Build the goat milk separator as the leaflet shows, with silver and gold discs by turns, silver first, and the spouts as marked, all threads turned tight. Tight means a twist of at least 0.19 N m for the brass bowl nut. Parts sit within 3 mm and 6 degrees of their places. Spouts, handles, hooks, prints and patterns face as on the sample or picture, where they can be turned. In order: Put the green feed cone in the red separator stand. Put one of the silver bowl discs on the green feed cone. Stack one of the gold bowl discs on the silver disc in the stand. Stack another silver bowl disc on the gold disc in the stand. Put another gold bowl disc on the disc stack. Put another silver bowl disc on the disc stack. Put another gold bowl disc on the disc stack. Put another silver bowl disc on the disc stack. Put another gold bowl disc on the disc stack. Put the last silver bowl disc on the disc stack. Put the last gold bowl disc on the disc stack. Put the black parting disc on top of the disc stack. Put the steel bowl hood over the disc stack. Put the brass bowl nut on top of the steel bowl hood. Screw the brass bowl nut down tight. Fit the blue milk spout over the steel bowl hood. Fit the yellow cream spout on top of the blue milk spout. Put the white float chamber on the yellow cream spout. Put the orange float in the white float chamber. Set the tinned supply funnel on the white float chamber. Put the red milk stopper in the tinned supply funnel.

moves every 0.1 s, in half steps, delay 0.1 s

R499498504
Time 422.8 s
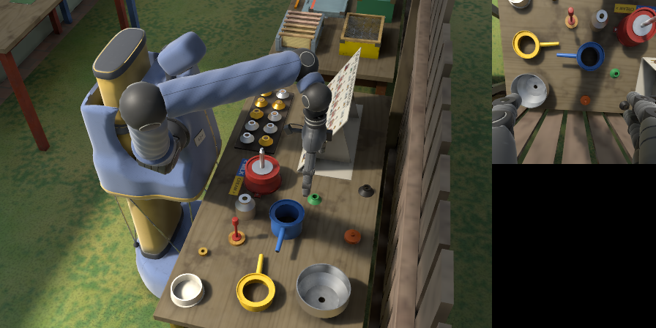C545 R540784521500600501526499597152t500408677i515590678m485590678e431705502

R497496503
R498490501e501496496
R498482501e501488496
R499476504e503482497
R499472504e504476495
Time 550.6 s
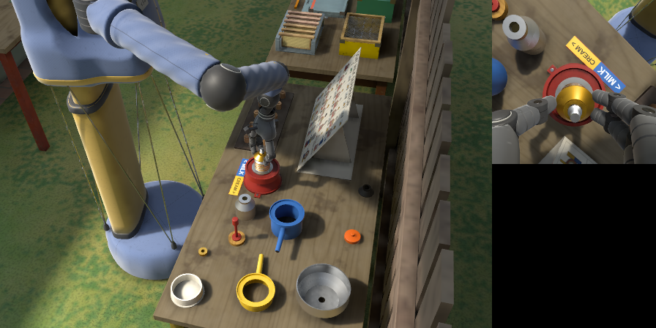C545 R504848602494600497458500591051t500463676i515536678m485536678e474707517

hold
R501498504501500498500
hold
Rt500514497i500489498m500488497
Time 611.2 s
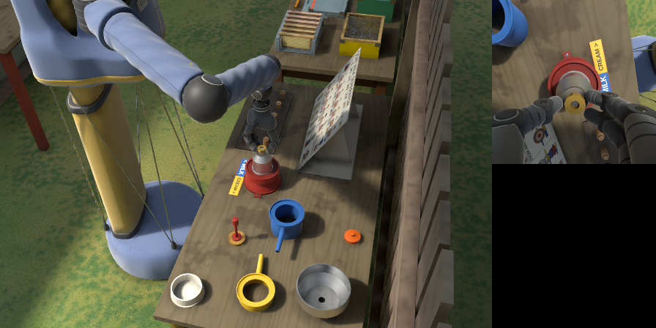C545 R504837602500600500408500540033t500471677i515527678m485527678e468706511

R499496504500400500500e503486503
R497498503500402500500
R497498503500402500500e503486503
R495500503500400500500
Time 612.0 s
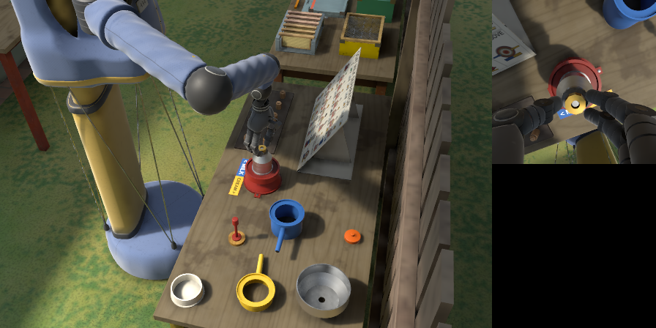C545 R504837603500600500440500420033t500471677i515527678m485527678e470701513

R498498501500400500500
R498496501500400500500e500486500
R496498501500402500500
R498496501500402500500
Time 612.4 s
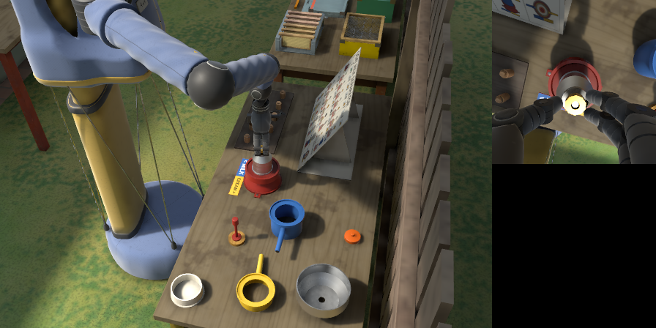C545 R504836603500600500517500401033t500471677i515527678m485527678e472697514

R497498503500418500500e501492502
R497496503500454500500
hold
hold
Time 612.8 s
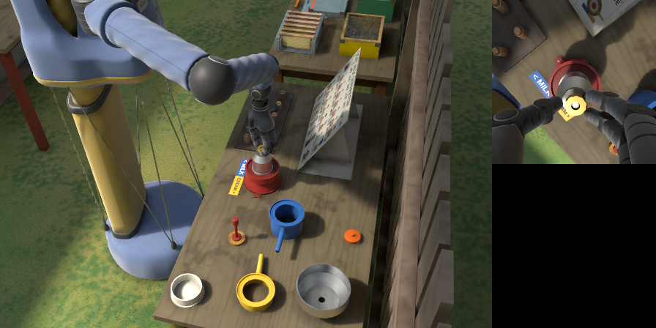C545 R503837603500600500560500420033t500471677i515527678m485527678e472696515

hold
R499498502500504500500t500505500i500495500m500496500
R499496502500506500500
R499496502500506500500t500505500i500495500m500496500
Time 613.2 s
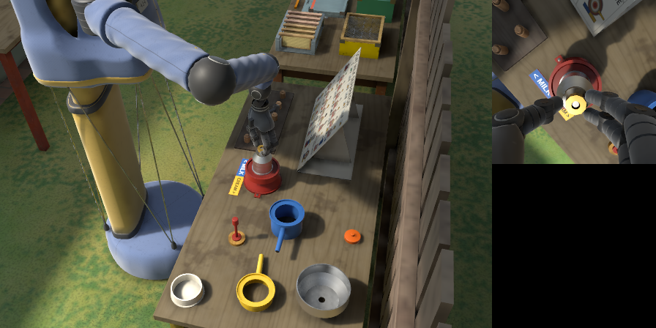C545 R503837603500600500558500418027t500475677i515524678m485524678e472696515

R498498501500506500500t500502500i500495500m500495500
R498498501498508499500t500500499i500500499
R499498502498516499500t500504498i500497499m500498499
R499498504500538500500t500511497i500493498m500495498
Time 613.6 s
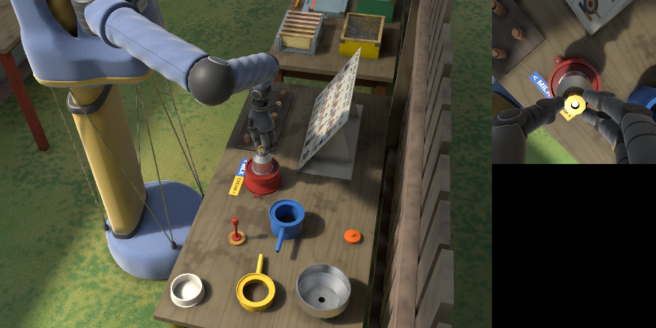C545 R503836602500600500554500416025t500475677i515523678m485522678e472696515

R499498504501564498500t500515495i500490497m500492497
R499498504501584498500t500512496i500492497m500493497
R499498502500594500500t500512495i500491497m500492497
R499496502500598500500t500513496i500490497m500491497e497504497
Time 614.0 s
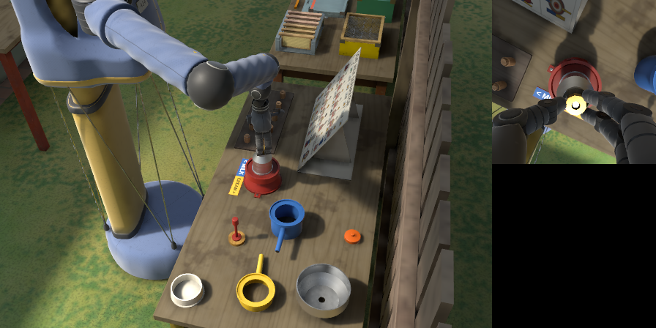C545 R504837603500600500499500400021t500478676i515521678m485521677e471700514

R499496502500598500500t500514495i500489497m500491497
R499496502500598500500
R498496501500600500500i500489496
R498496501500600500500e491512493
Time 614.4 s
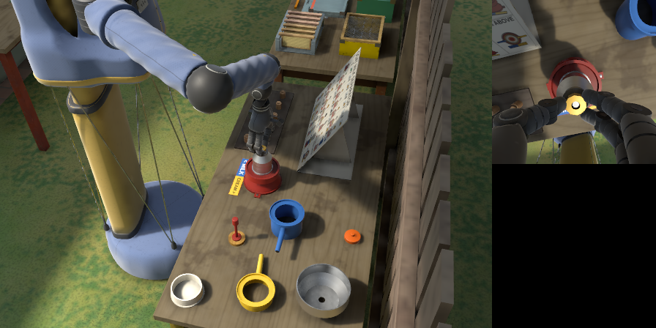C545 R504837603500600500434500425020t500478676i515521678m485521677e470702513

R498498501500600500500
R498496501498598499500
R498496501498598499500e492514492
R498496501500598500500
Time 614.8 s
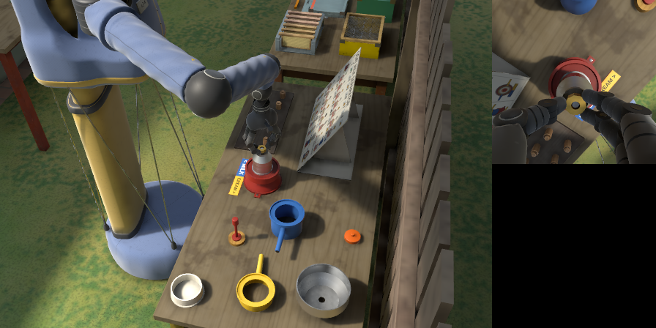C545 R504837602500600500401500486020t500478676i515521678m485521677e469705512

R498496501500598500500e490510491
R498496501500600500500
R497496503500600500500
R497496503500600500500e491510493
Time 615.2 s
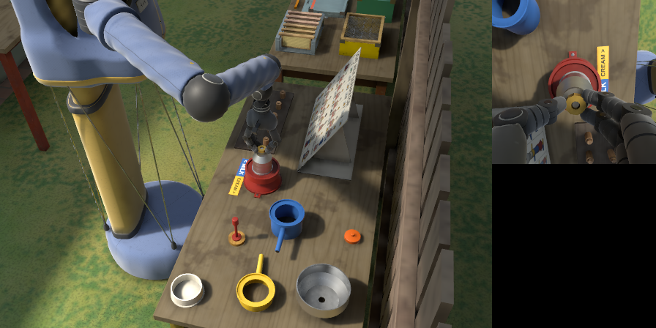C545 R504837602500600500416500554020t500478676i515521678m485521677e467707511

R497496503498598499500
R497496503498598499500
R497496503501598498500e486516490
R497496503501600498500
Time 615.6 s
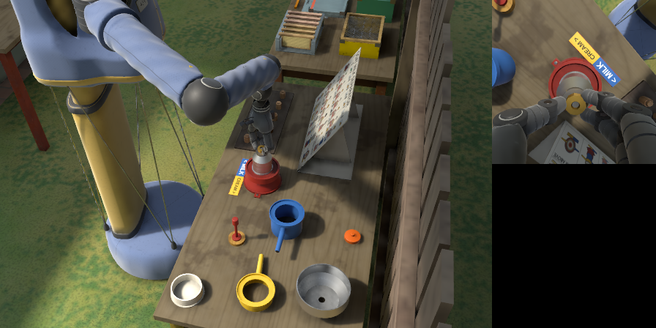C545 R504837602500600500471500596020t500478676i515521677m485520677e466709510

R497496503500600500500e490510491
R497496503500600500500
R497496503500598500500e491508493
R497496503500600500500
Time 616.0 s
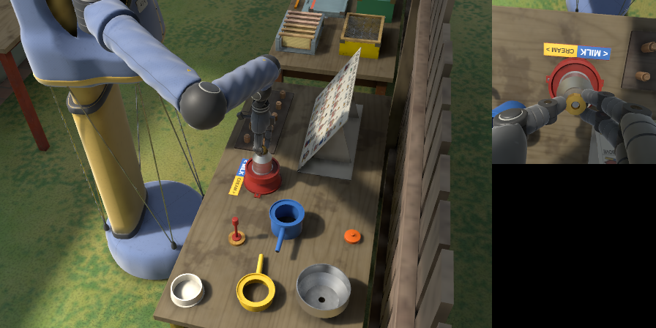C545 R503837602500600500533500594020t500478676i515521677m485520677e466711510

R499496504500600500500
R499496504500598500500e493510496
R498496506501598498500
R498496506499598498500
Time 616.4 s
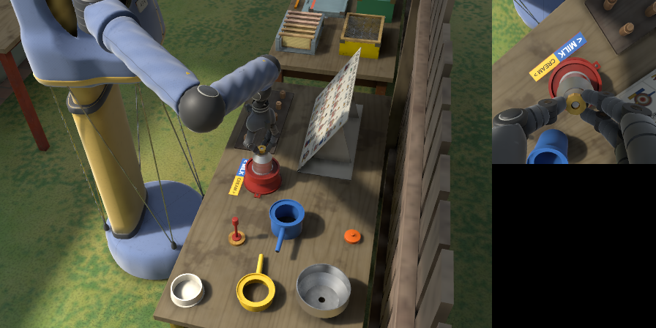C545 R503837602500600500591500542020t500478676i515520677m485520677e465714509

R499496504500578500500e493510496
R499496504500540500500
hold
hold
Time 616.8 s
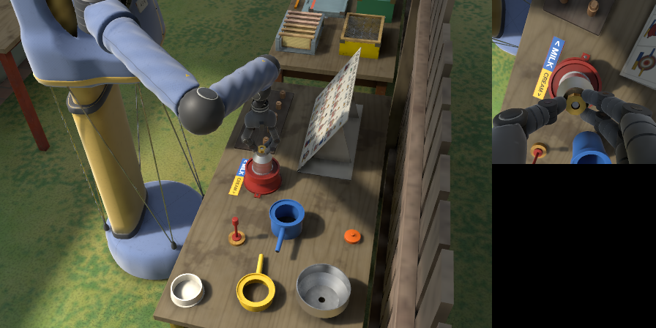C545 R503837602500600500600500507020t500478676i515520677m485521677e464715509

Rt500511496i500492498m500493498
R499496502500496500500t500504499i500497499m500498499
R499496502500492500500t500499500i500501500m500501500
R499496502500486500500t500498500i500502500m500502500
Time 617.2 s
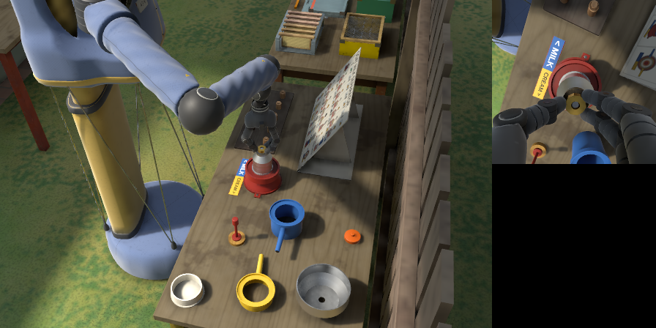C545 R503837602500600500599500510022t500476677i515521678m485521677e464715509

R499496502498466499500t500497500i500503500m500503500
R498496501498440499500i500503500m500503500e502490501
R498498501500420500500t500498500m500503500
R499498502500408500500t500499499m500501500
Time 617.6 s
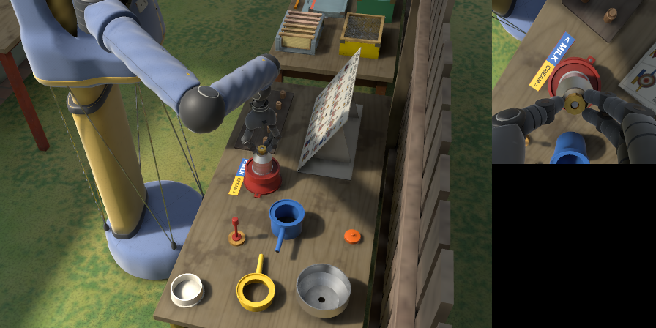C545 R503837602500600500592500539028t500473677i515524678m485524677e465714509

R499498502500404500500i500501500m500501500e499490498
R499496502500402500500t500499500i500502500m500501500
R499496502500402500500m500502500
R499498502500400500500e501492502
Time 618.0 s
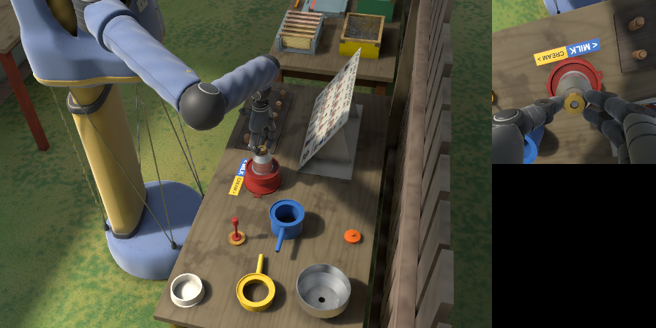C545 R504837602500600500546500589031t500472676i515526678m485525677e465712510

R499498502500400500500
R499496502500400500500
R499498502498398499500m500500501e504486501
R499498502498398499500
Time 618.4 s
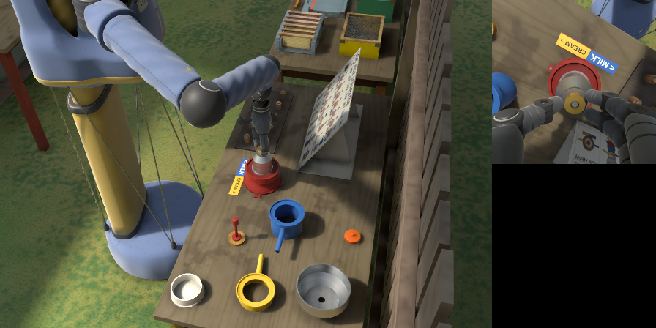C545 R504837602500600500466500594033t500472676i515527678m485527678e466709510

R499496504500398500500
R497498503499400502500e502490501
R499496504500398500500
R501496504500398500500
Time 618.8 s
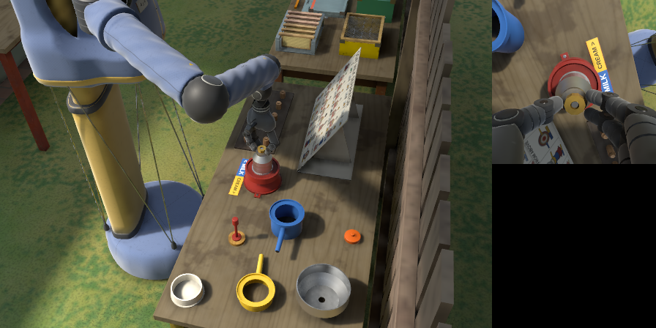C545 R504837602500600500412500547033t500472677i515527678m485527678e468706511

R499498504500398500500e501490498
R499498504500398500500
R497496503500398500500
R497496503500398500500e502486501
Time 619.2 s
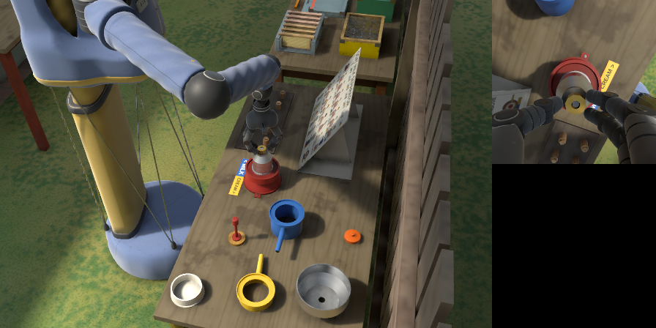C545 R504837602500600500403500476032t500472677i515527678m485527678e469705512

R497496503500398500500
R496496505500398500500e505484504
R495498503500400500500
R495498503500398500500
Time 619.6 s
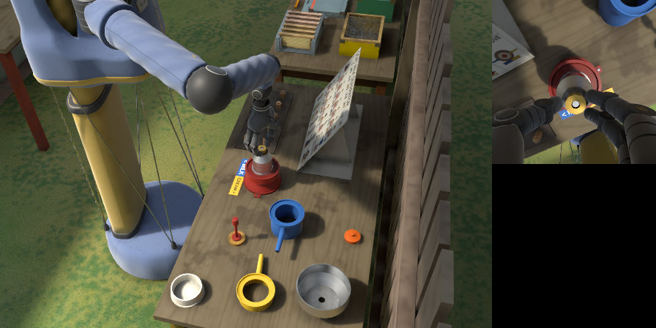C545 R504837603500600500444500417032t500472677i515527678m485527678e471701514

R497498503500398500500
R498496501500398500500e503482503
R498496501500398500500
R497496503500400500500
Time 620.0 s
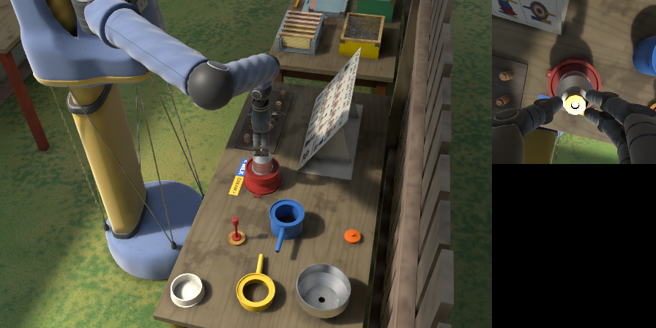C545 R504837603500600500514500401032t500472677i515527678m485527678e472698515

R495498503500398500500e500486500
R498498501500410500500
R498498501500448500500
R498498501500482500500
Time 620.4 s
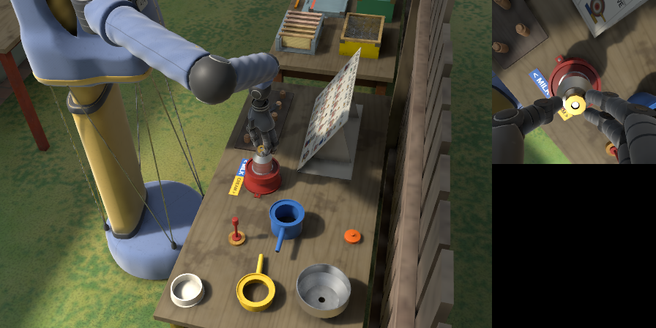C545 R503837603500600500567500426032t500472677i515527678m485527678e473696516

R498496501
hold
Rt500505500i500496500m500494500
R499498502500504500500
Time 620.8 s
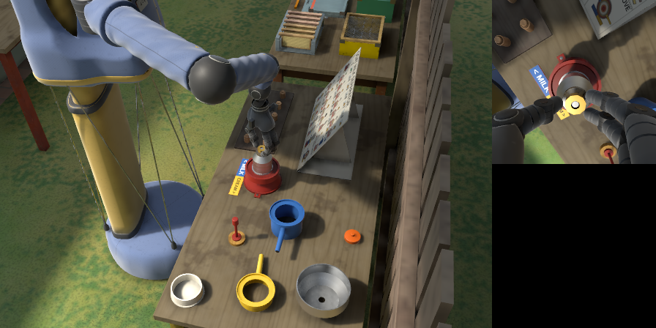C545 R503837602500600500568500426031t500473677i515526678m485526678e473696515

R499498502500506500500t500505500i500496500m500494500
R498498501500506500500t500499500i500496500m500499499
R497496503500506500500i500496500
R497498503500510500500t500502499i500499500m500498499
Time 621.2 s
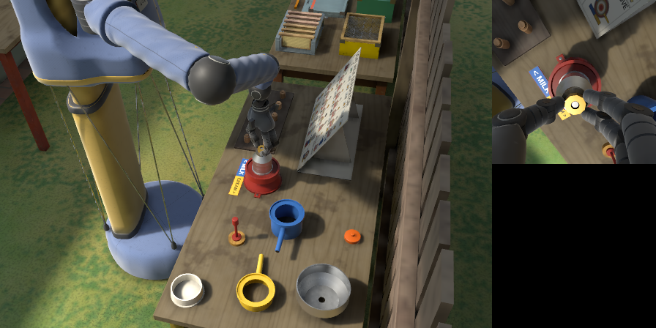C545 R503837602500600500564500423026t500474677i515522678m485523678e472696515

R497498503500520500500t500513496i500493497m500490497
R498498501500544500500t500520493i500487495m500484495
R499498502500568500500t500519493i500486495m500484495e493510494
R499496502498586499500t500519492i500486495m500484494
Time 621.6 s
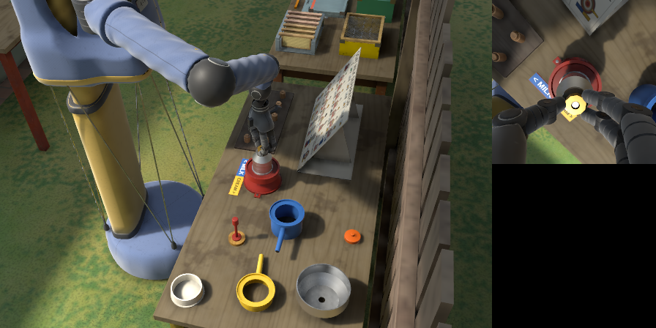C545 R503837603500600500546500411021t500477676i515521677m485521678e472697515

R499496504498594499500t500522490i500484494m500482493
R499496504500600500500t500525489i500483493m500480492
R499496502500600500500t500525489i500482493m500479492
R498496501500600500500e494510492
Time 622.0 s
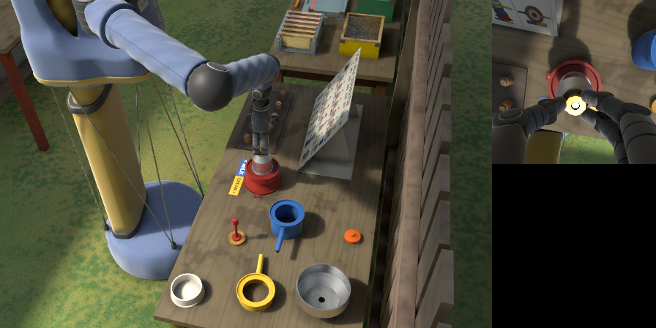C545 R504837603500600500479500402019t500478676i515518677m485522678e471700514

R495496503500600500500i500485494m500477491
R497496503501602498500
R495498503500602500500e490514491
R492498506500602500500i500489496m500474490
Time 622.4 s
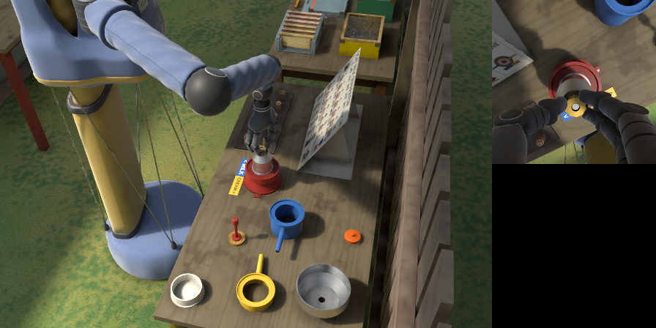C545 R505837601500600500415500447017t500479676i515514676m485523678e469703512

R493498509500602500500i500492497
R492496512501602498500i500491495m500476491e491516493
R494498515501602498500e493514494
R496498514501602498500e493518496
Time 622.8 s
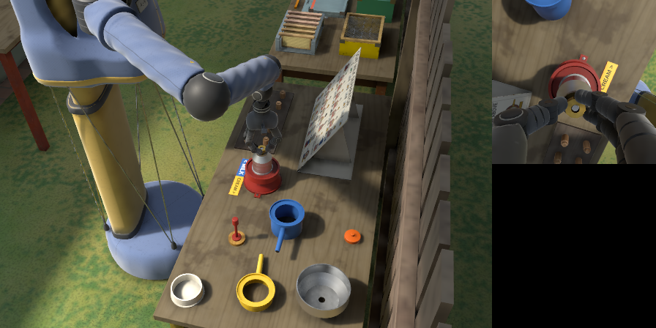C545 R504837601500600500400500507015t500479676i515509674m485524678e468705511

R498498514501602498500i500497499e493520496
R500498515501602498500e493514494
R502498515502602499500e491512493
R502498515502602499500e491518495
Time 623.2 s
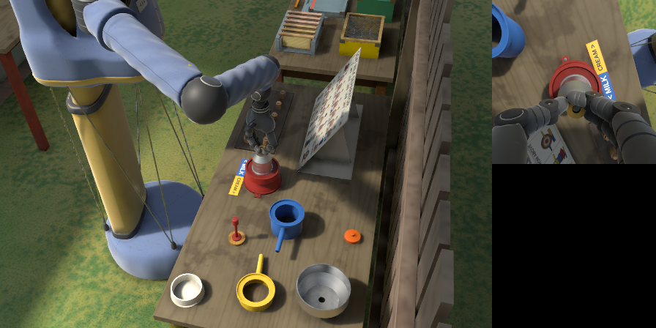C545 R503837600499600500436500577009t500481675i515498669m485526679e467707510

R505498514501578498500e495512496
R505498512501538498500e496508499
R507498512
hold
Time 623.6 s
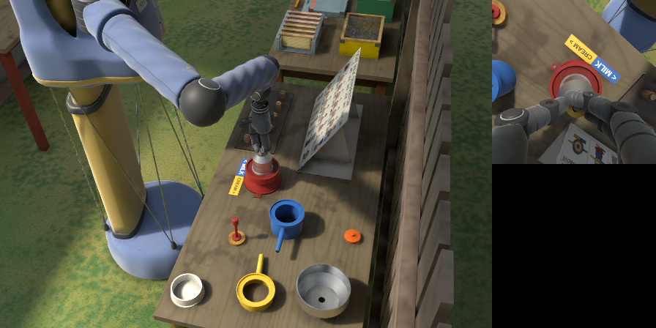C545 R503837601499600500466500594008t500481675i515496667m485526679e466709510

Rt500521490m500475491
Rt500510496i500504502m500488497
Rt500499500i500501500m500500501
Rt500498500i500502500m500501500
Rt500498500i500504501m500503500
Rt500498499i500506501m500505500
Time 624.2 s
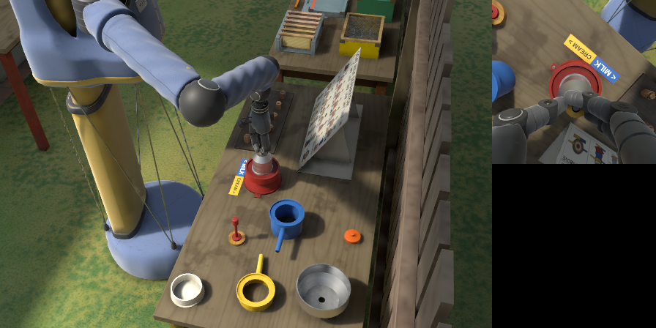C545 R503837601499600500467499594010t500478675i515494666m485526678e466709510

Rt500495500i500520506m500506500
Rt500494501i500530511m500506501
Ri500538513m500506501
Rt500498501i500545514m500505501
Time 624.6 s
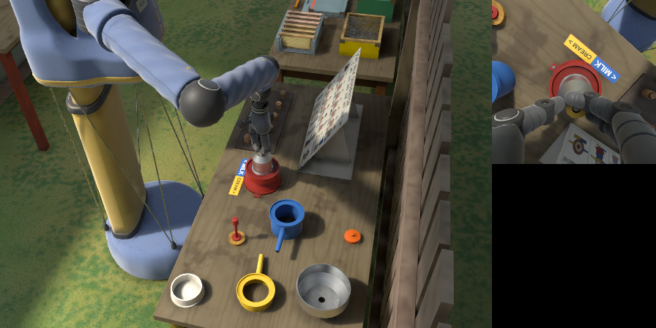C545 R503837600499600500467500594020t500473676i515499666m485531678e466709510

Ri500549513m500499500
Ri500552512m500495500
Ri500554511
Ri500551508m500495500
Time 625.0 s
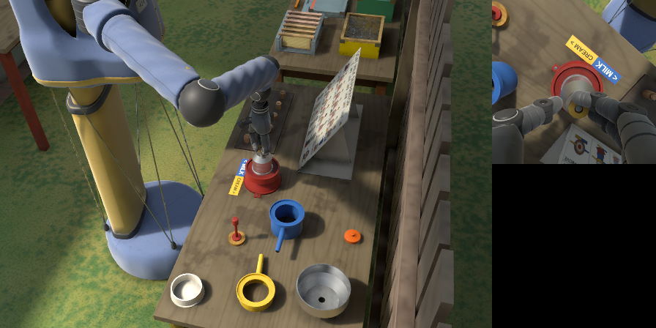C545 R503836601500600500467500594037t500471676i515532678m485530678e467709511

Ri500494500m500498500
Ri500475499
Ri500471498
Ri500483498
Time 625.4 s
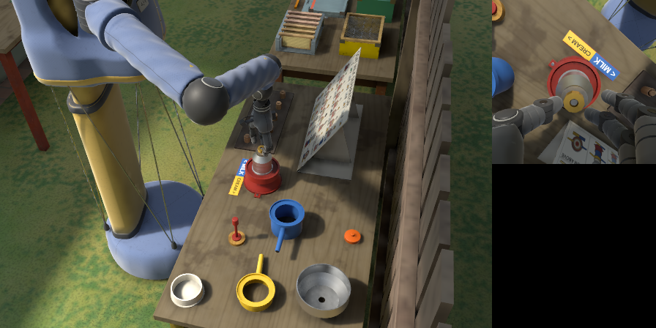C545 R504837602500600500467500594042t500471676i515545680m485527678e467709511

R496496501
R496496499i500497499
R496496499
hold
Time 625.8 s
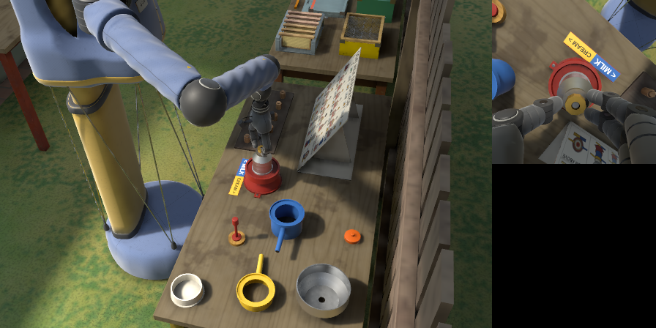C545 R504836601500600500467500594034t500471676i515528678m485527678e466709510

hold
R497498503500504500500t500501500i500499500m500498500
R497498503500506500500t500504500i500495500m500494500
R498498501498506499500
R499498502498506499500t500504500i500495500m500494500
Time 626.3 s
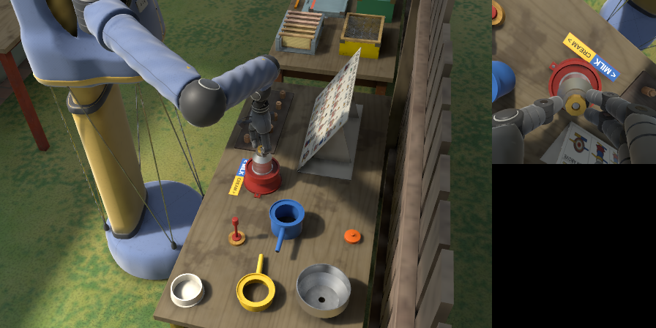C545 R503837601500600500469500595029t500473676i515525678m485525678e466709510

R499498502500508500500t500504500i500495500m500500499
R498498501500514500500t500504500i500495500
R496498501500538500500t500501500i500499500
R498498501500558500500t500508497i500494497m500489497
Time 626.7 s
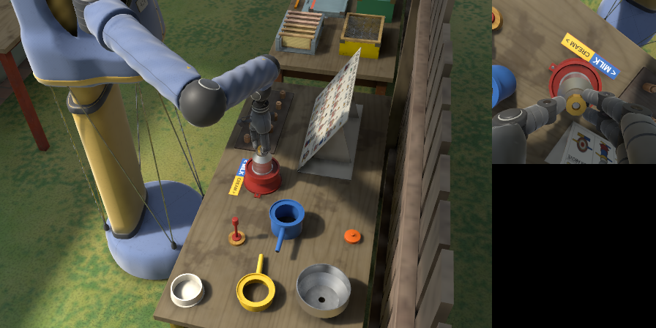C545 R503837601500600500478500598023t500477677i515521678m485525678e465710510

R498496501500552500500t500516493i500488495m500481495
R498496501500532500500t500525488i500481492m500475491e495500496
R499496502500514500500t500523489m500475491
Rm500474491
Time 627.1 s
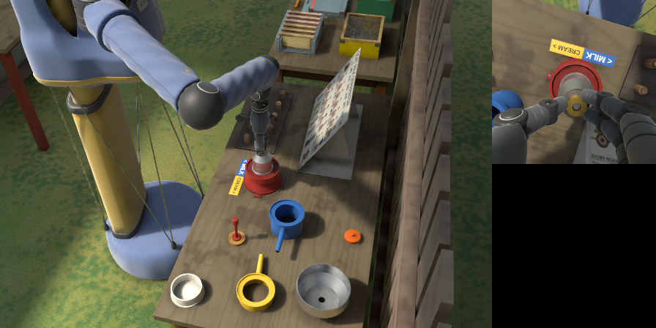C545 R503837601500600500508500600019t500480675i515518677m485525678e465711509

Rt500522490i500484494m500474490
hold
R502496501498504499500t500524489i500483493m500472489
R502496501498516499500t500526488i500482493m500471489
R504496501498530499500i500482492m500470488
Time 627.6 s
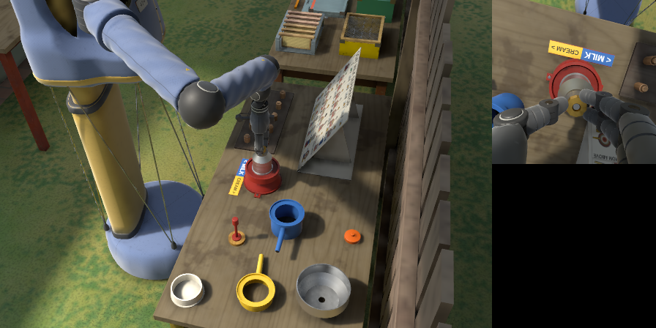C545 R503837601500600500511500599018t500480675i515517677m485525678e465710509

R504496499500538500500
R507498498501536498500
R509496498499524498500
R509496496
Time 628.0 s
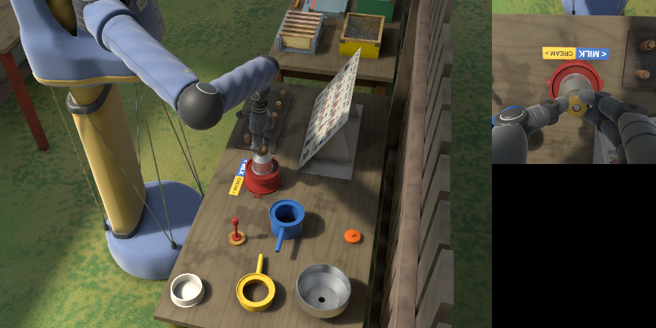C545 R502837601500600501535499594017t500481675i515515676m485525678e464712509

Rt500526487i500483492m500472489
hold
Rt500520491i500487495m500478493
R509498496t500507497i500496498m500492498
Rt500499500i500501500m500501500
Rt500498500i500502500m500502500
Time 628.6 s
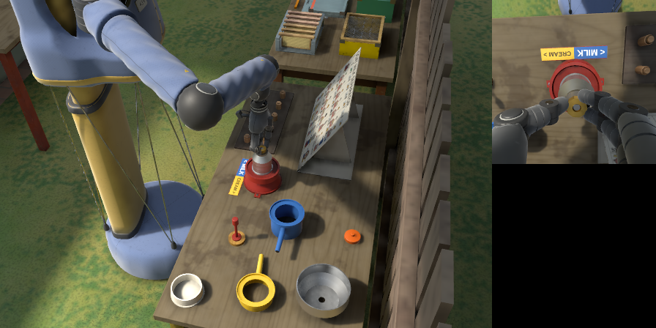C545 R502837601500600500536500593018t500480675i515515676m485526679e464712509

R509494496500504500500t500497500i500503500m500503500
R512482495500506500500t500496500i500504500m500504500
R513468491498506499500t500487501i500518501m500511500e494476492
R515458477498510499500t500479501i500527499m500518499
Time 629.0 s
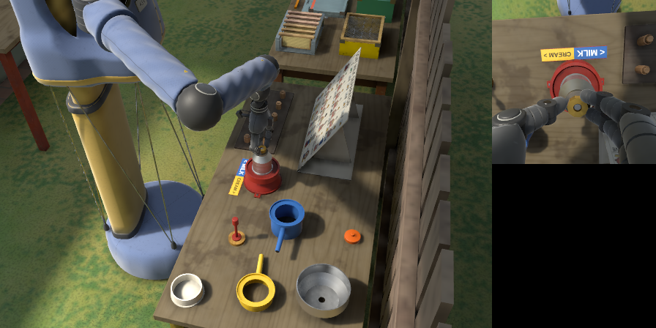C545 R503836601500600501537499593026t500477675i515522678m485529679e464712509

R511460466498514499500t500473501i500535499m500523499
R513470452500516500500t500471501i500530500m500525500
R516482442500518500500t500471501i500526501m500527500
R520492435500518500500t500472500i500523501m500526500
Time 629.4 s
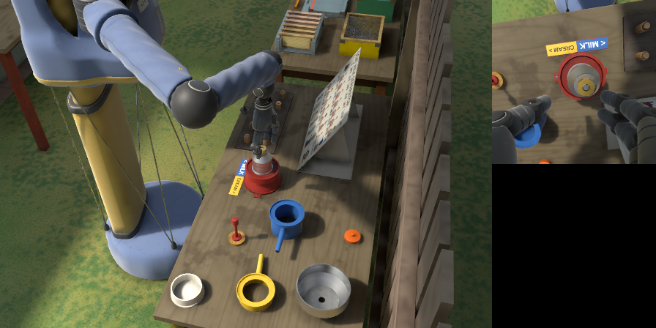C545 R506829594500600500545500589081t500450677i515554677m485552678e459706505

R524498436498518499500t500479499i500519500m500520499
R524502436498518499500t500487499e465496478
R524504436498520499500t500493500e465496478
R522506435501520498500t500497500e464498480
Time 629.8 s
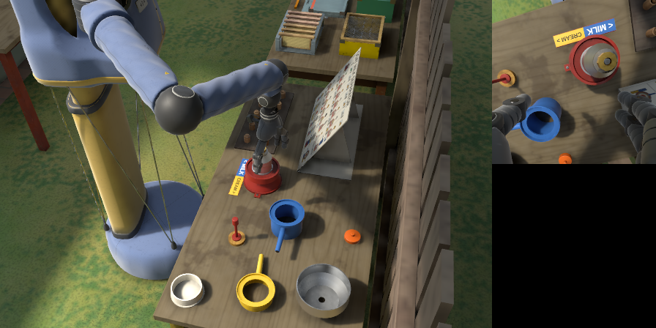C545 R511829578499600500558500581136t500420677i515578678m485579678e449705498

R519508437501518498500
R522510435498518499500
R521514437498518499500
R521518439498520499500
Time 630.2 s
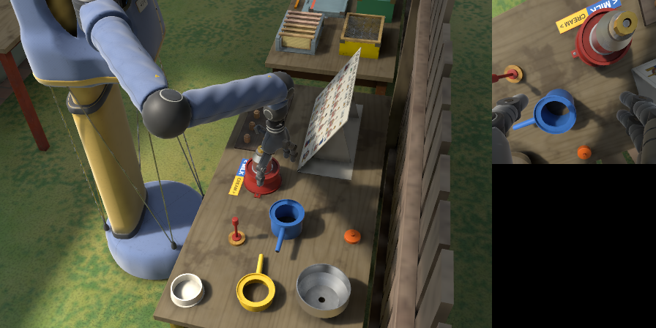C545 R516831564500600500569500572138t500419677i515579678m485580678e443706495

R520522441498520499500
R520528443500518500500
R517532447501518498500
R515540452499518498500e496514499
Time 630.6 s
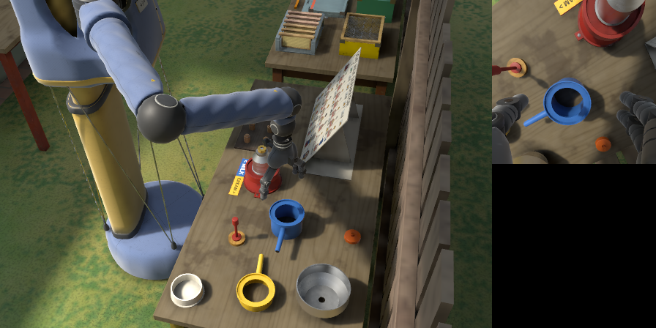C545 R521837551499600501578500562138t500419677i515579678m485580678e440709494

R511548459499518498500
R509552474499518498500
R505552483498516499500
R502540492498510499500
